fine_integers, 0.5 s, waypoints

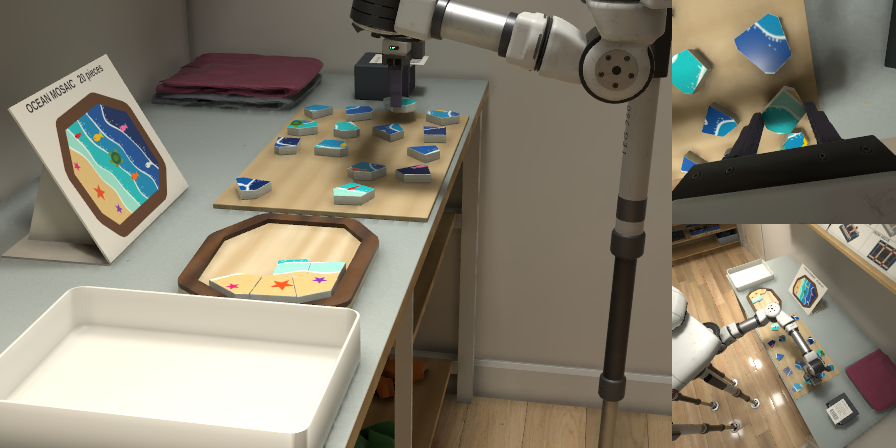R 444 -507 56, 0 0 -100, -43 -90 0, 59. Base. Camera 939 1526 626, -16 -91 -37, -98 18 -2
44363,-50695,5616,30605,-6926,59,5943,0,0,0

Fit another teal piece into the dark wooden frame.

51836,-36647,7086,31327,1719,56,5399,-2,10,1
